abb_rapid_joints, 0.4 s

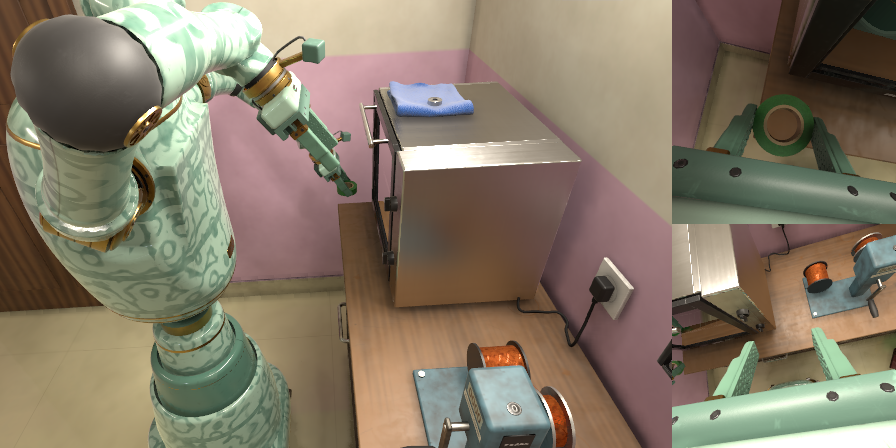R joints 152 39 -105 134 -108 94 -115, 377 -135 1258, 59 -1 -81, -2 -100 0, 61. L joints 34 76 -60 121 50 -60 75, 430 365 884, 52 0 -85, -1 -100 0, 60. Torso joints 370. Camera 371 -726 1557, 1 80 -60, 100 -5 -4
T_ROB_R: MoveAbsJ [151.9,38.8,-105.4,134.3,-108.5,93.6,-115.0], vmax, fine, tool0;
T_ROB_R: g_MoveTo 60.7;
T_ROB_L: MoveAbsJ [34.1,75.8,-60.3,120.6,50.1,-60.5,75.4], vmax, fine, tool0;
T_ROB_L: g_MoveTo 59.9;
Set_torso [369.5];

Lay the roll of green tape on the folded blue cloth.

T_ROB_L: MoveAbsJ [41.2,84.0,-54.5,132.9,66.6,-71.5,77.3], vmax, fine, tool0;
T_ROB_L: g_MoveTo 47.8;
